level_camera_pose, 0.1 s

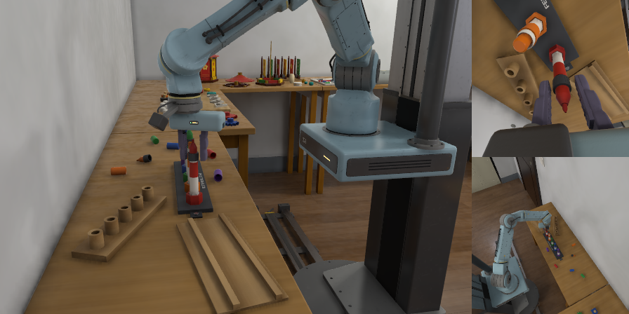R -100 244 789, 0 100 0, 98 0 -21, 30. Base. Camera 361, 0 30 95, 100 0 0
R475561447500600500598500479030 B500500500

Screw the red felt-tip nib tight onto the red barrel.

R475561446500600500596500527030
